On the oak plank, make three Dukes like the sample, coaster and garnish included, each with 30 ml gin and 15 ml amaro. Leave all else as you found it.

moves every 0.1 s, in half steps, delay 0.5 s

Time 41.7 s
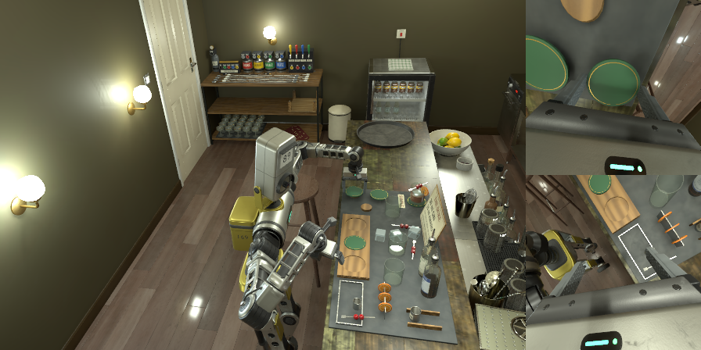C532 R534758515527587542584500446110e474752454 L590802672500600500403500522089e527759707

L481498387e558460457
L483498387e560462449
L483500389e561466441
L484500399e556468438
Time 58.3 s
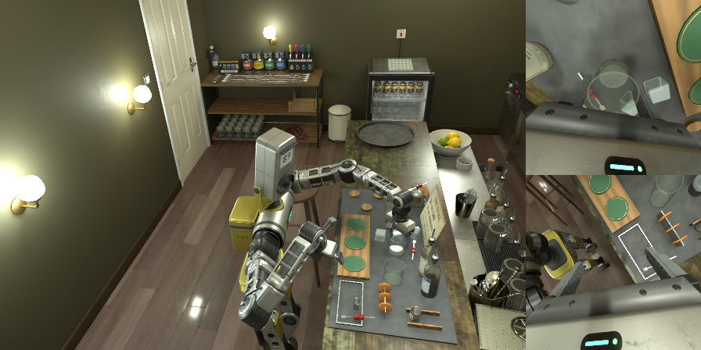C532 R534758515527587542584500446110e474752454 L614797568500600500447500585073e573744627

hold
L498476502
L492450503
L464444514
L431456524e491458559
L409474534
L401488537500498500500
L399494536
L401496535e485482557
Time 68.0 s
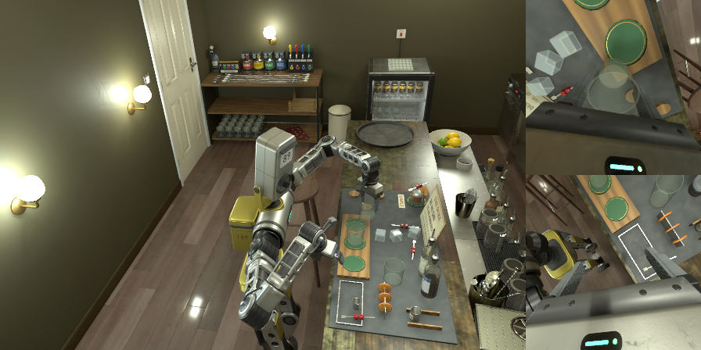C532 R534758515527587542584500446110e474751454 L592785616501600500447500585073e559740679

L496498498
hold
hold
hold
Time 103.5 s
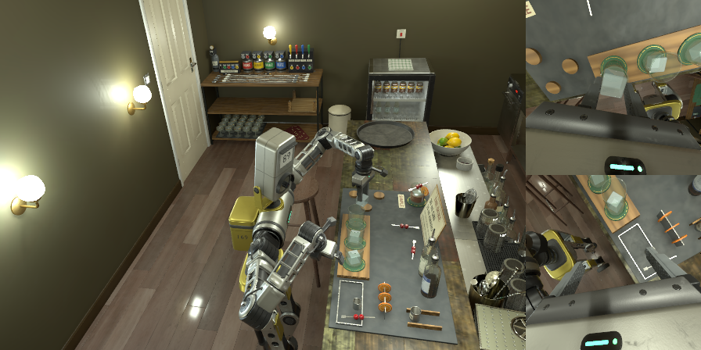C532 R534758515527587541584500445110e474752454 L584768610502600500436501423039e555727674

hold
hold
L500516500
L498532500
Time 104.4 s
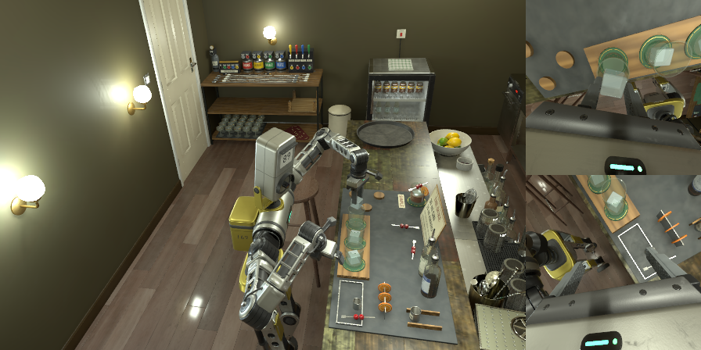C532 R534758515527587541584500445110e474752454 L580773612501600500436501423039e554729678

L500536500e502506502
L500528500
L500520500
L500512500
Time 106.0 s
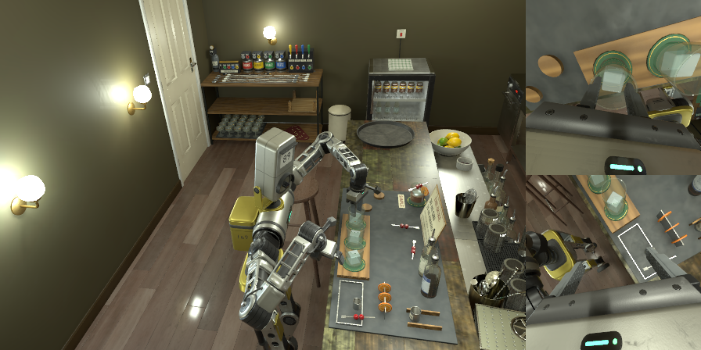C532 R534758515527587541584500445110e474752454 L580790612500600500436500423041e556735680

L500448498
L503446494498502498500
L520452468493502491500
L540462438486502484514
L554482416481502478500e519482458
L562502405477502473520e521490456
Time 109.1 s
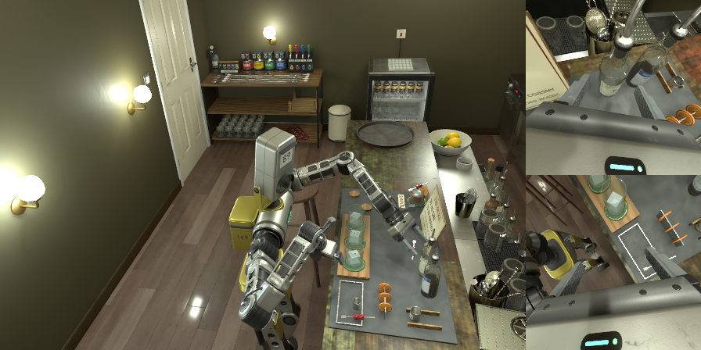C532 R534758515527587541584500445110e474752454 L628781540558562446432500427080e573740638

L511512489
L507504495
L502502498
hold
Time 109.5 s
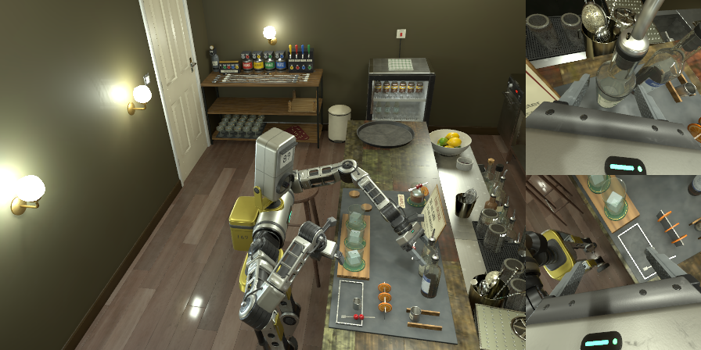C532 R534758515527587541584500445110e474752454 L635788534558562446432500427080e574745630

L502500500500500500483
L502500500
hold
hold
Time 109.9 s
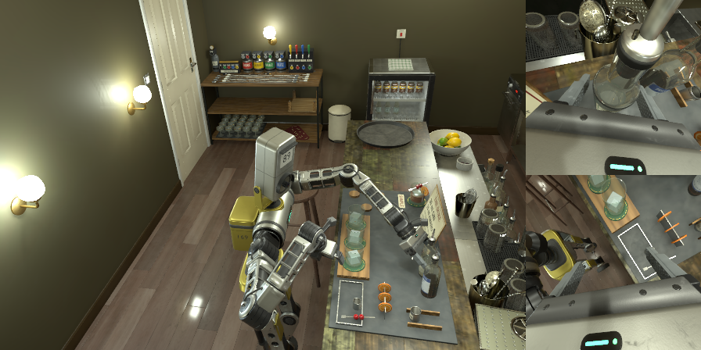C532 R534758515527587541584500445110e474752454 L637791531558562446432500427080e574748625

hold
hold
L500500500500500500460
L500500500500500500460
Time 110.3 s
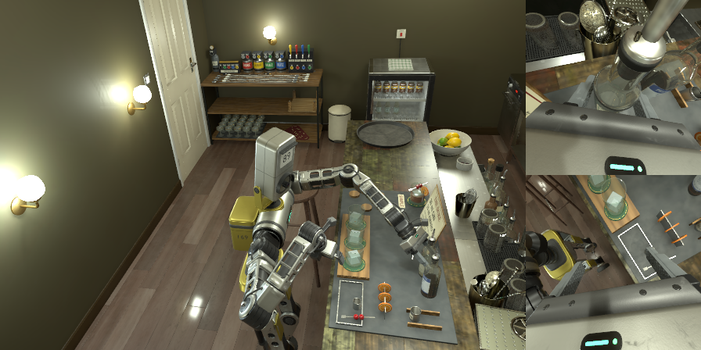C532 R534758515527587541584500445110e474752454 L637791531558562446432500427063e574748625

L500500500500500500460
L498500500500500500490
L498500500500500500490
L500500500500500500490
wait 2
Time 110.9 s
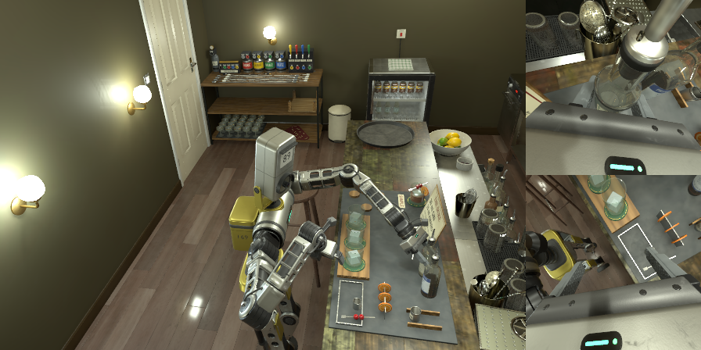C532 R534758515527587541584500445110e474752454 L637791532558562446432500427055e574748625

hold
hold
L498474500502502498500
L496452503504504497500
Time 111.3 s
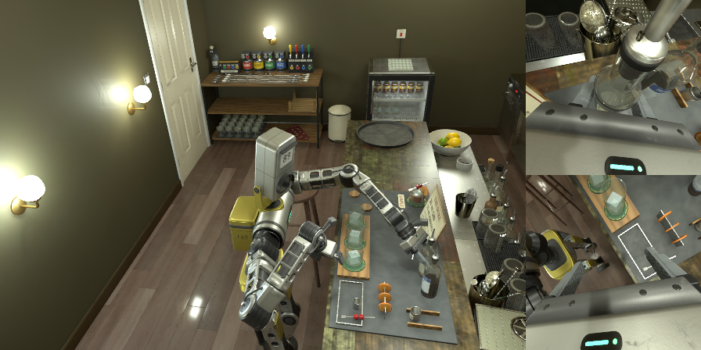C532 R534758515527587541584500445110e474752454 L637791532558562446432500427055e574748625

L489448511511510489500
L482466518518516484500
L479484522522520481500
L479496524522520481500
L477500521522522481500e496476520
L479500522524522481500
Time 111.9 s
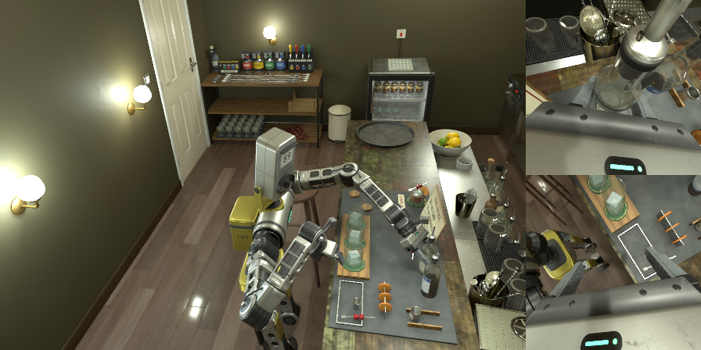C532 R535758515527587541584500445110e474752454 L637786532558562447431502428055e574746626

L479500522524520481500
L479502522524520481500
L477502521524522481500
L479502522522520483500
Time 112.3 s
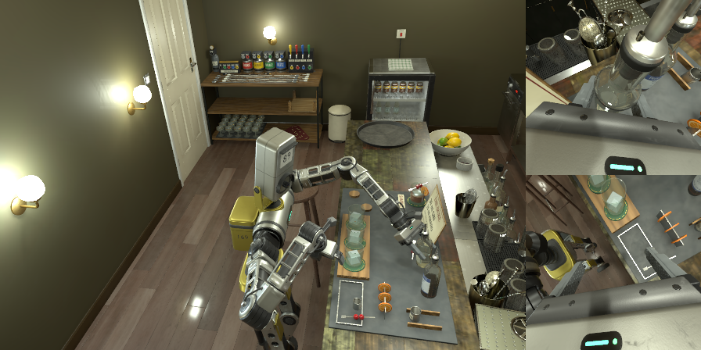C532 R535758515527587541584500445110e474752454 L633782536559562448424522439055e573741631

L479502522522520483500
L479502522524520481500
L479500522524522481500e490478515
L477500521524522481500e488476513
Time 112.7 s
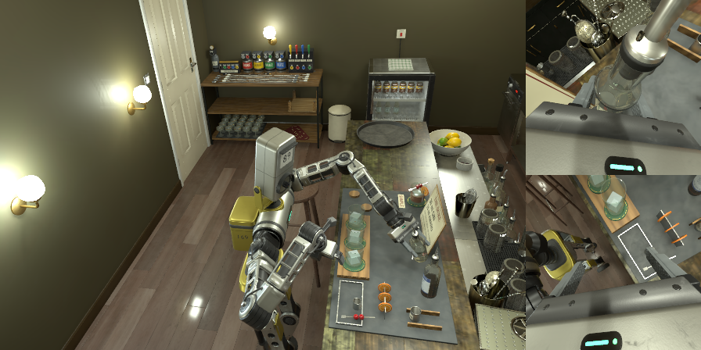C532 R535758515527587541584500445110e474752454 L628783540560563450420542458055e572736635

L479500522524520481500e488478515
L479502522522520481500e490482513
L479500522522520481500
L479502522524520481500
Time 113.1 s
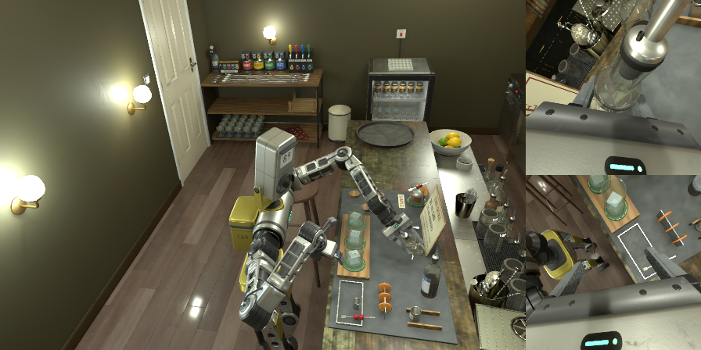C532 R535758515527587541584500445110e474752454 L624784545561563452422559479055e571733639

L479500522524520481500
L479502522524522481500
L479500522524522481500
L477500521524520481500
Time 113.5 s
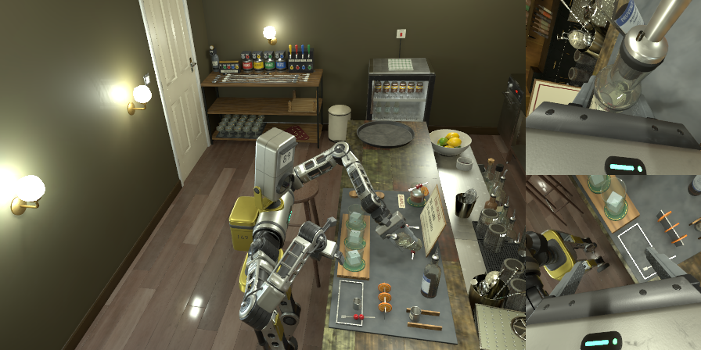C532 R535758515527587541584500445110e474752454 L619784550562563454430571502055e568729642

L479500522522520481500
L480502520522520483500e485480508
L484500516518516486500e487482505
L489500509511510489500e492488501
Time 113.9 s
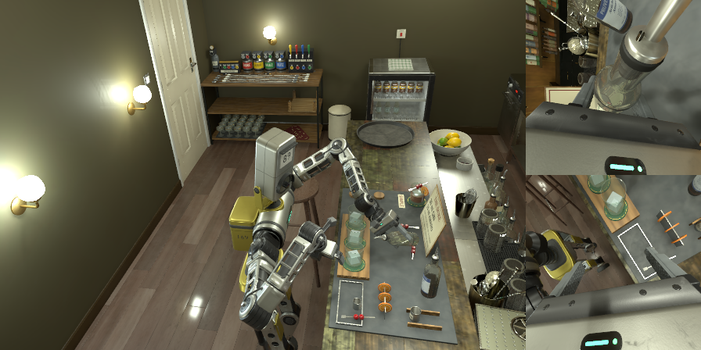C532 R535758515527587541584500445110e474752454 L615785554564562455443578526055e566725645

L495500505507504495500
L498500504504502498500
hold
L498498500
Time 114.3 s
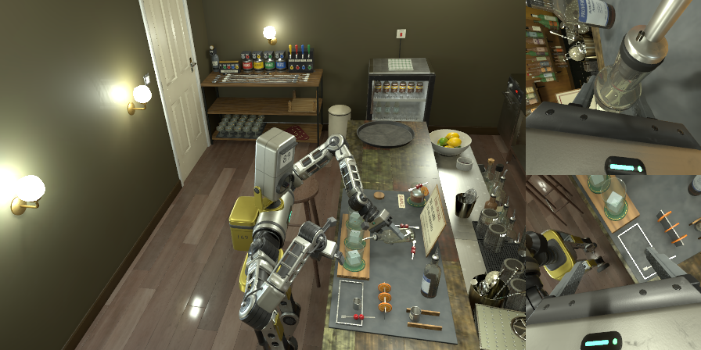C532 R535758515527587541584500445110e474752454 L610785559566561456459578547055e563721648

hold
L498498500500500498500
hold
hold
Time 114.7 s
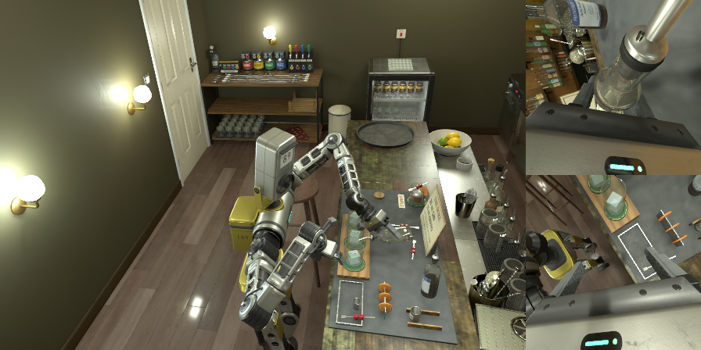C532 R535758515527587541584500445110e474752454 L609786560566561456465577554055e562720648

L504482502504500484500
L508464503508500471500
L506454501510500465500
L502456500510500463500
L498456500510500463500
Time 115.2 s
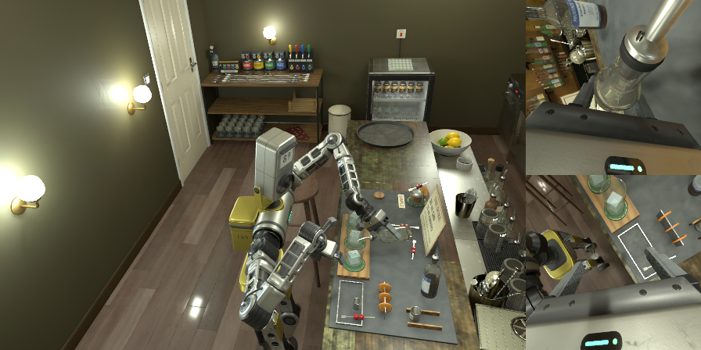C532 R535758515527587541584500445110e474752454 L609786560567560456466577554055e562719648

L494456499510500465500
L490456497510500465500
L486458496510500463500
L484456496512500463500e482478468
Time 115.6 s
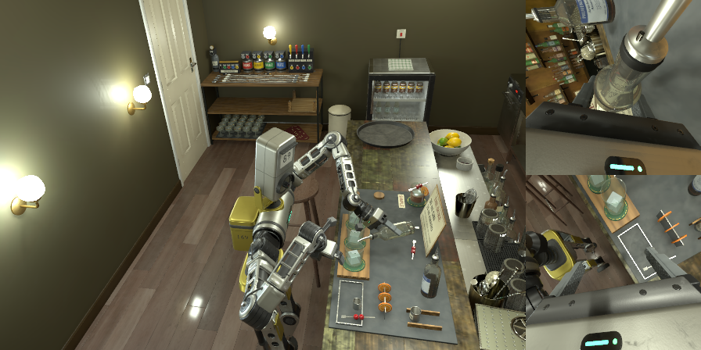C532 R534758515527587541584500445110e474752454 L610780561576550459479579558055e561718646

L483452494512500465500e478474465
L479450493510500465500e478476465
L477456493510500467500e480482467
L484474496507500479500
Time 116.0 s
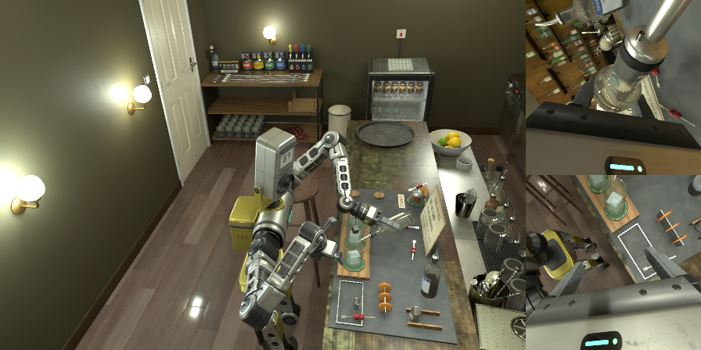C532 R535758515527587541584500445110e474752454 L609771560587532462500577564055e559714642

hold
hold
L500500500
hold
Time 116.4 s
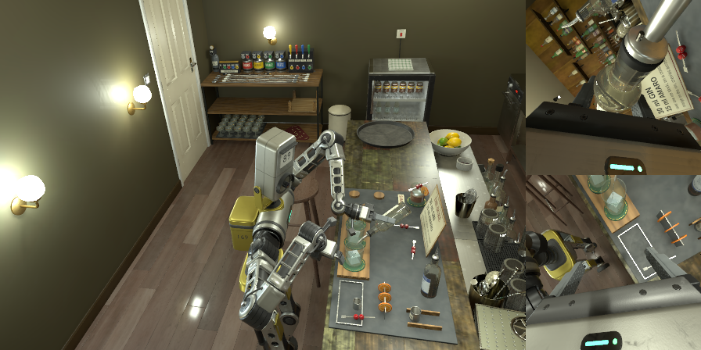C532 R534758515527587541584500445110e474752454 L605761559593511464520568570055e555709635

hold
hold
hold
hold
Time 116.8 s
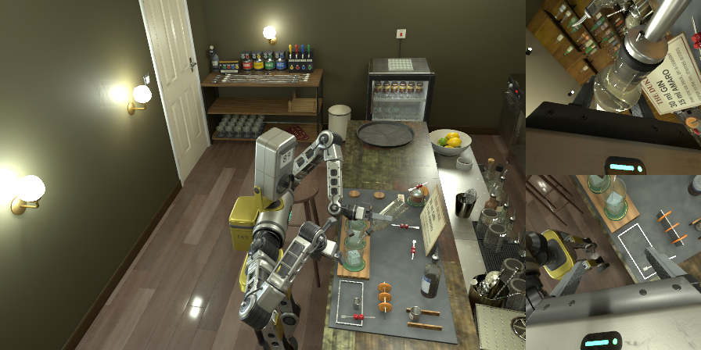C532 R535758515527587541584500445110e474752454 L603758559593503464526564573055e553708632

hold
hold
hold
hold
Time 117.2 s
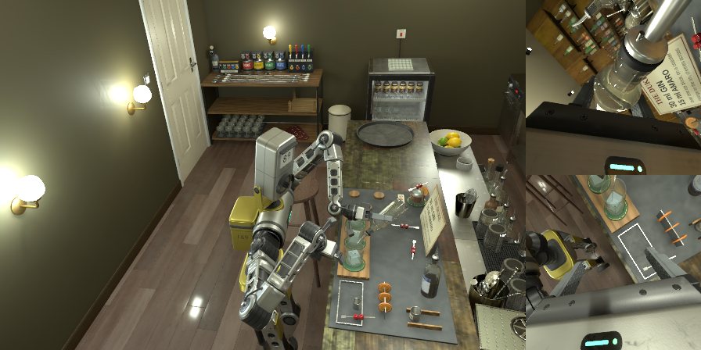C532 R535758515527587541584500445110e474752454 L603758559593503464526564572055e553708632

hold
hold
hold
hold
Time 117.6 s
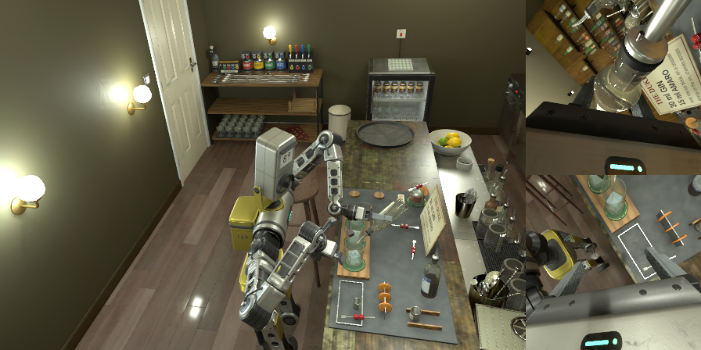C532 R534758515527587541584500445110e474752454 L603758559593503464526564572055e553708632

hold
hold
hold
hold
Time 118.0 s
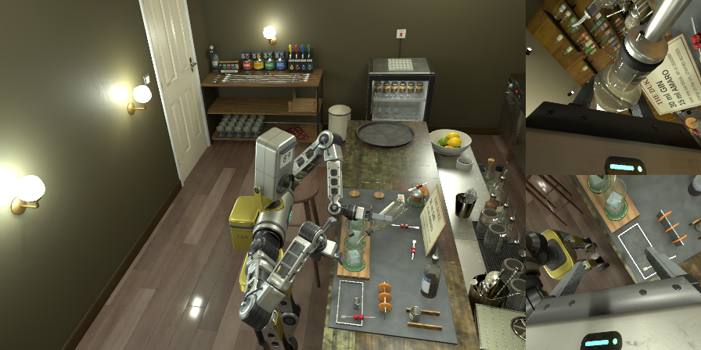C532 R534758515527587541584500445110e474752454 L603758559593503464526564572055e553708632

hold
hold
hold
hold
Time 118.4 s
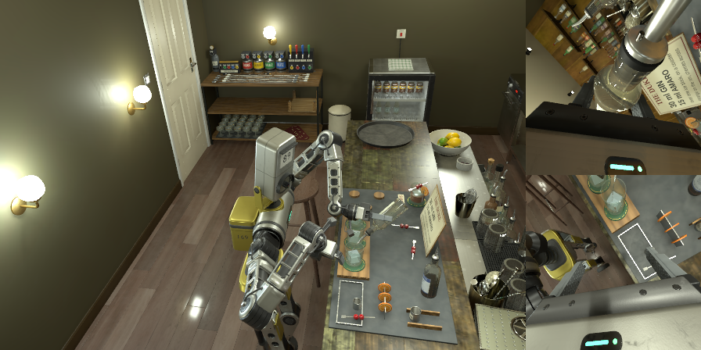C532 R534758515527587541584500445110e474752454 L603758559593503464526564572055e553708632

hold
hold
hold
hold
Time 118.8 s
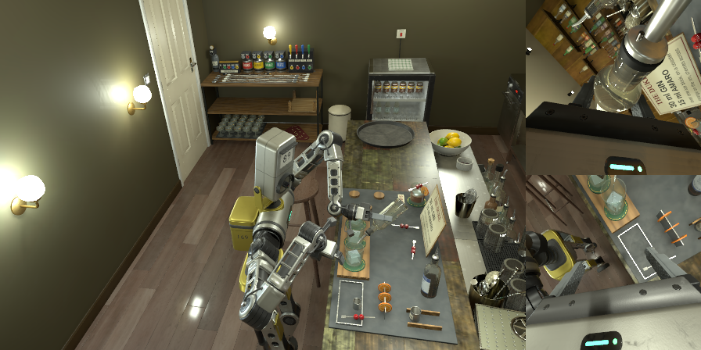C532 R535758515527587541584500445110e474752454 L603758559593503464526564572055e553708632

hold
hold
hold
hold
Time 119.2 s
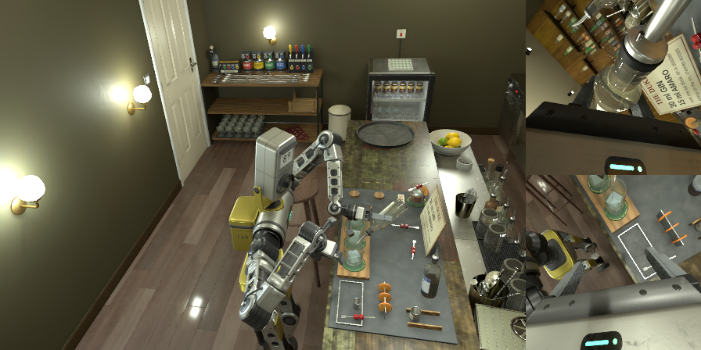C532 R534758515527587541584500445110e474752454 L603758559593503464526564572055e553708632

hold
hold
hold
L502500500
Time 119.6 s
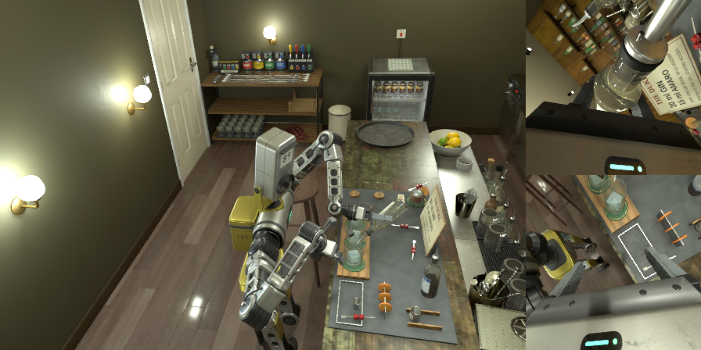C532 R534758515527587541584500445110e474752454 L603758559593503464526564572055e553708632

L504504502498500504500
L508512503497500512500
L515526506493500521500
L521538507490500529500
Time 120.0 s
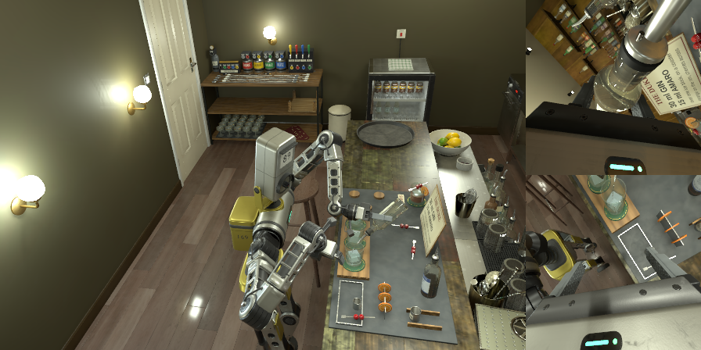C532 R534758515527587541584500445110e474752454 L603758559593503464526564572055e553708632

L521544507490500535500
L517546506490500537500
L513542506490500535500
L510540503488500535500e509514523
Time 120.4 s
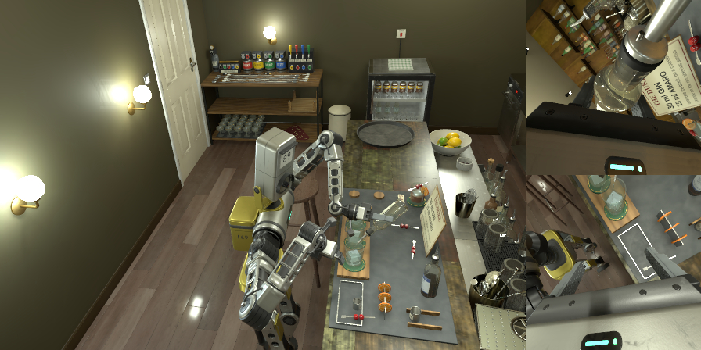C532 R534758515527587541584500445110e474752454 L604759559593506464523566572055e554709634

L506540503490500535500
L504540502490500535500
L500540500490500535500
L498538500490500535500
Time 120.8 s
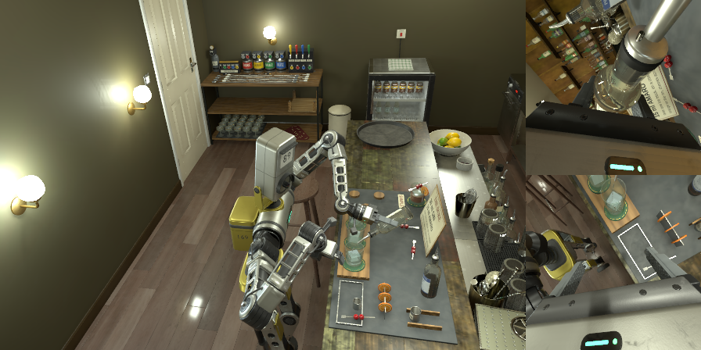C532 R535758515527587541584500445110e474752454 L608768560589526463506575566055e558713640

L494532499490500529500
L492526499491500523500
L496514500496500514500
hold
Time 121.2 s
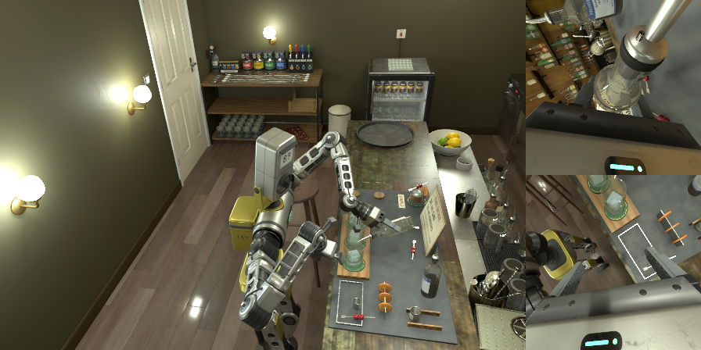C532 R534758515527587541584500445110e474752454 L610777561580545460485579560055e560716645

L498498500
hold
L500498502
L508496519500508500500
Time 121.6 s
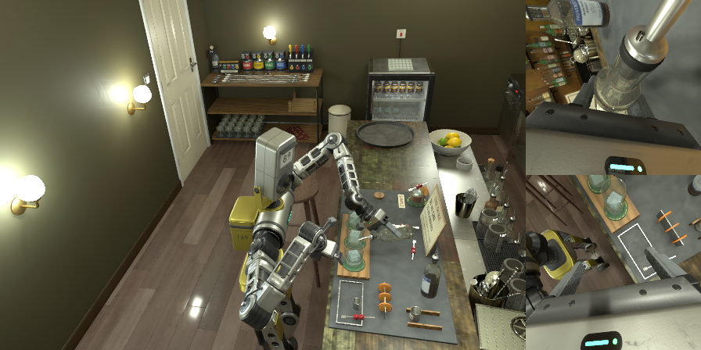C532 R534758515527587541584500445110e474752454 L609785561568559456467578554055e562720649

L517494540500516500500e492514564
L523494559500522500500e491532590
R500498502500498500500 L526498568500526500500e489542595
L526502566500526498500e484542587
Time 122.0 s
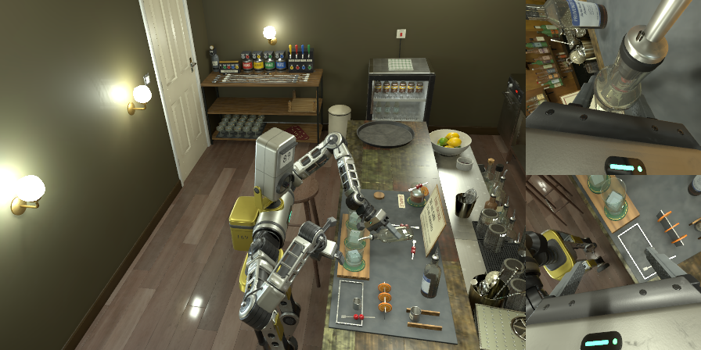C532 R534758515527587541584500445110e474752454 L609785560566560456466577554055e562720649

L523502557500522496500e484538569
L516488534502514484500e490536547
L511466511502504470500
L504458500503500462500
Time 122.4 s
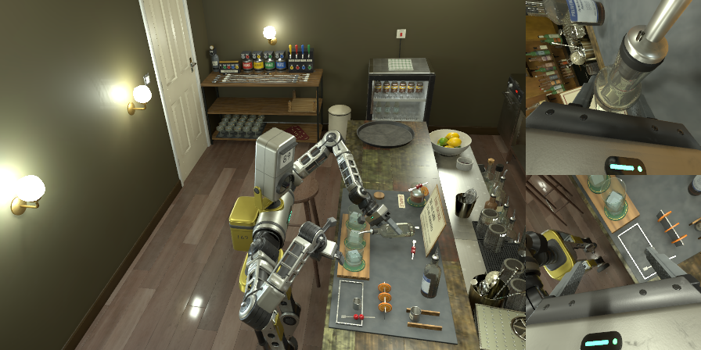C532 R534758515527587541584500445110e474752454 L612785568561561449471577557055e561723660

L502454498501500460500
L498456500501500462500
L494458499501500462500
L490458499501500462500
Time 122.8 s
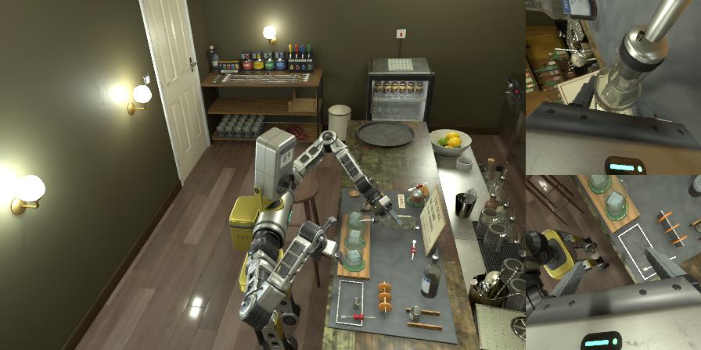C532 R535758515527587542584500446110e474752454 L617784579555558440484578561055e558732675

L488456499503500462500
L484454498503500462500
L480452498501500462500
L476450499501500462500
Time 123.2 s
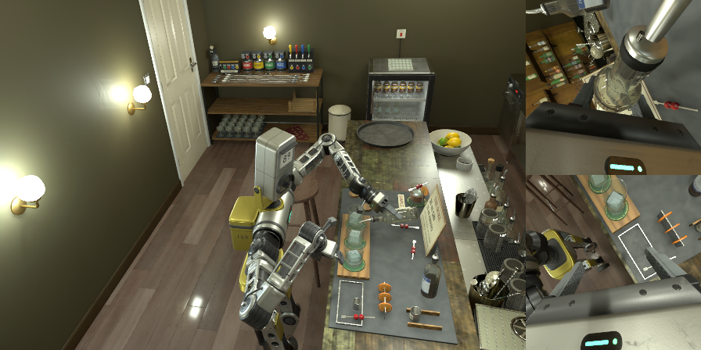C532 R535758515527587542584500446110e474752454 L617776580569541441506578562055e558737679

L476454499502500466500
L484472500501500478500
L494490499
hold
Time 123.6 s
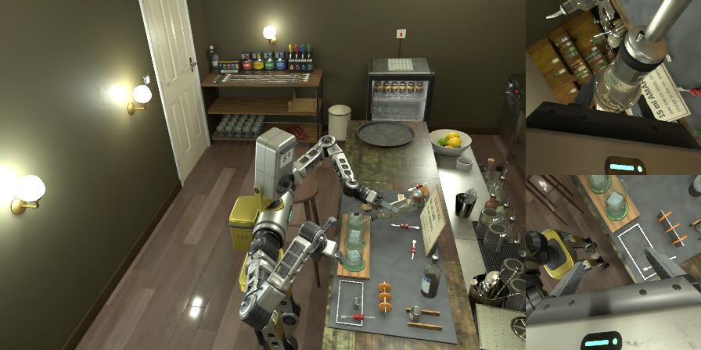C532 R535758515527587542584500446110e474752454 L615766579578521442527573563055e558741681

hold
hold
hold
L500498500500502500500
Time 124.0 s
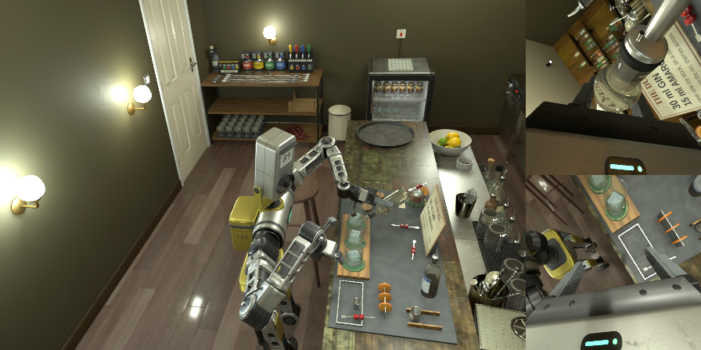C532 R534758515527587542584500446110e474752454 L610758579581503442543564564055e558743682

hold
hold
hold
hold
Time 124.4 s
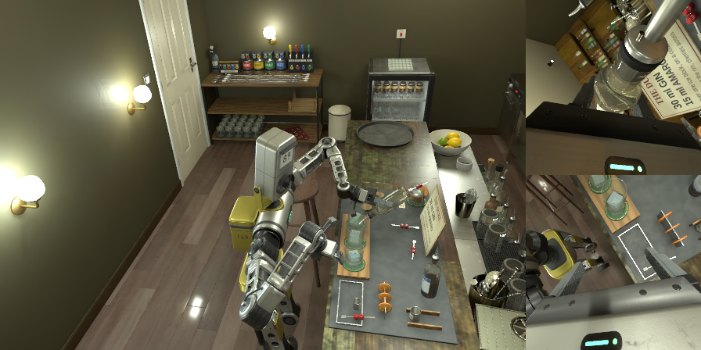C532 R534758515527587542584500446110e474752454 L610758579581503442543564563055e558743682

hold
hold
hold
hold
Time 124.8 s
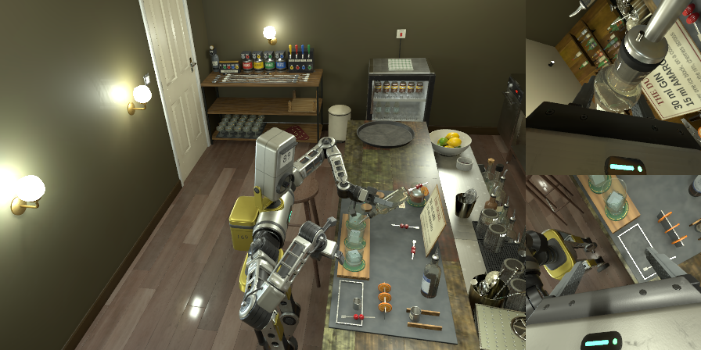C532 R534758515527587542584500446110e474752454 L610758579581503441544564563055e558743682

hold
hold
hold
hold
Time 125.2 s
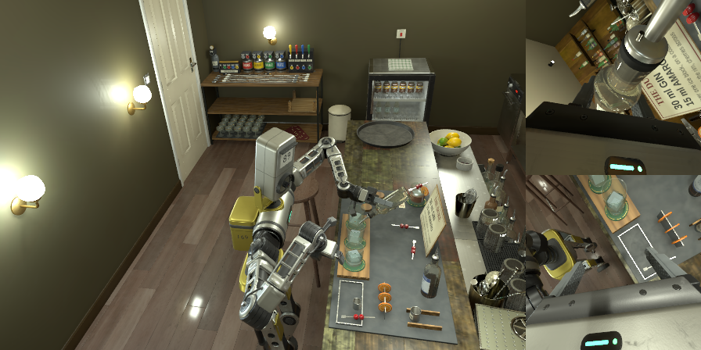C532 R534758515527587542584500446110e474752454 L610758579581503441544564563055e558743682

hold
hold
hold
hold
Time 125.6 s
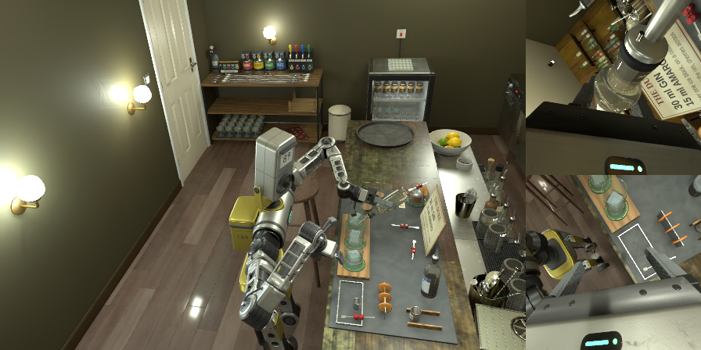C532 R534758515527587542584500446110e474752454 L610758579581503441544564563055e558743682

hold
hold
hold
hold
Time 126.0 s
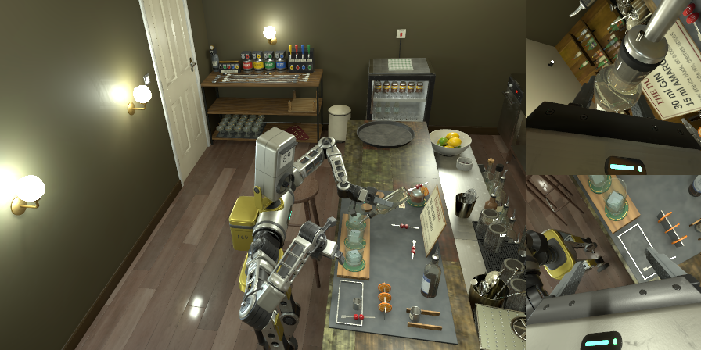C532 R534758515527587542584500446110e474752454 L610758579581503441544564563055e558743682

hold
hold
hold
hold
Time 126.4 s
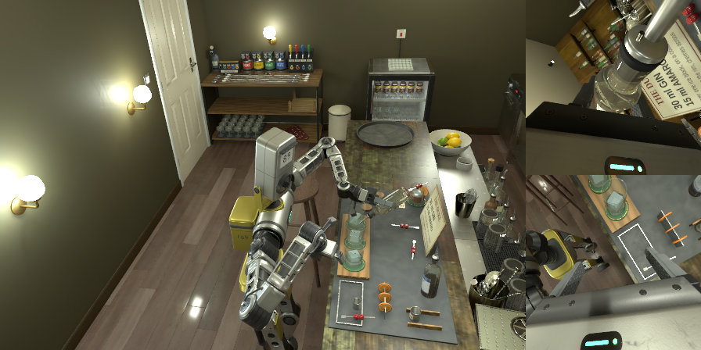C532 R534758515527587542584500446110e474752454 L610758579581503441544564563055e558743682

hold
hold
hold
hold
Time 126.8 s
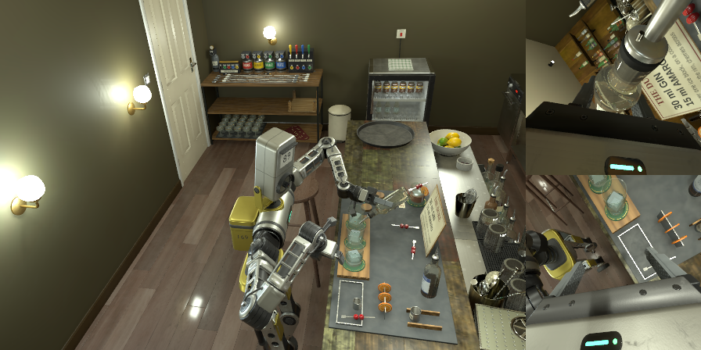C532 R534758515527587542584500446110e474752454 L610758579581503441544564563055e558743682

hold
hold
hold
hold
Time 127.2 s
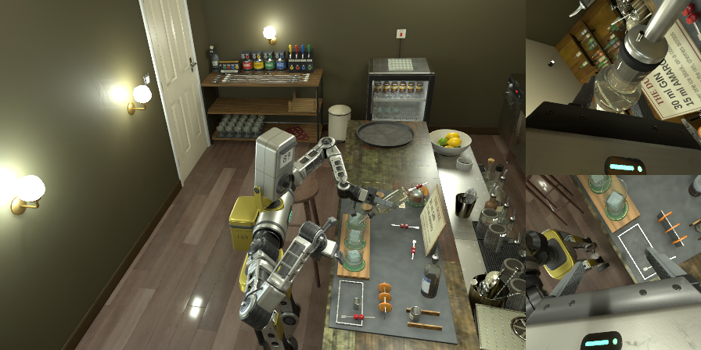C532 R534758515527587542584500446110e474752454 L610758579581503441544564563055e558743682

hold
hold
hold
L500500500
